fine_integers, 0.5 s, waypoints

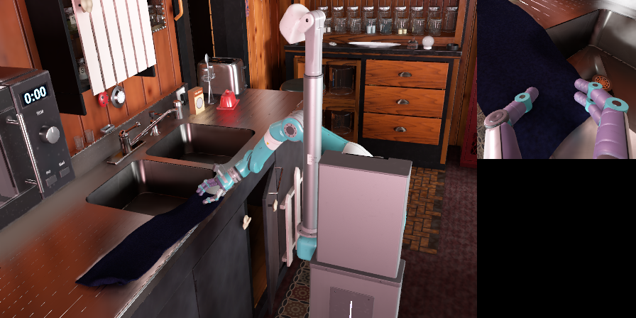R 41 591 927, -58 68 -45, 70 69 15, 45, tips 0 -30 122, 10 29 123, -10 29 123. Camera -1278 -195 1839, 81 38 -45, 40 -91 -7
4057,59066,92677,-7195,-19723,-6400,4466,0,-3008,12185,967,2883,12292,-967,2913,12348

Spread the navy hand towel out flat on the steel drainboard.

1371,59311,97473,-6524,-19130,-6209,4939,0,-3299,12171,967,3288,12292,-967,3234,12262
